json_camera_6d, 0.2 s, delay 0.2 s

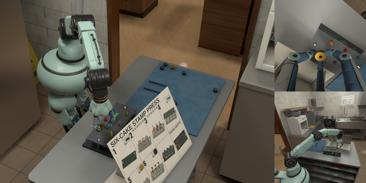R -153 147 1581, -3 78 62, 44 -55 71, 24, tips 0 -20 146, 18 10 146, -17 10 146. Base. Camera 1211, 2 -79 -61
{"arm": {"position": [-0.153, 0.147, 1.581], "rotation": [-0.897, -0.292, 0.332, 0.442, -0.548, 0.711], "gripper": 0.024, "thumb": [0.000, -0.020, 0.146], "index": [0.018, 0.010, 0.146], "middle": [-0.017, 0.010, 0.146]}, "base": [0.000, 0.000, 0.000]}

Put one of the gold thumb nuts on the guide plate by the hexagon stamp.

{"arm": {"position": [-0.163, 0.168, 1.572], "rotation": [-0.899, -0.288, 0.329, 0.437, -0.545, 0.716], "gripper": 0.010, "thumb": [0.000, -0.016, 0.144], "index": [0.011, 0.006, 0.143], "middle": [-0.012, 0.006, 0.144]}, "base": [0.000, 0.000, 0.000]}
